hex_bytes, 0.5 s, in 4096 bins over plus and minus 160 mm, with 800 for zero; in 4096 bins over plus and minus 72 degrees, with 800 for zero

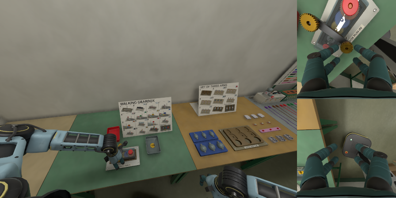R 291 652 70, 0 100 -1, 13 -1 -99, 41, tips 19 -29 131, 19 28 131, -19 28 131, -19 -29 131. L -195 687 209, -4 100 -4, 71 0 -71, 35, tips 19 25 131, 19 -26 131, -19 -25 131, -19 25 131. Base. Camera 780, 0 66 76, 100 0 0

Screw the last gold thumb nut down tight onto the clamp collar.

800800800800800800A0F8008008008008008008008008008008008008728C27F87A8805168B15800800800800800800800800800800800800800800800
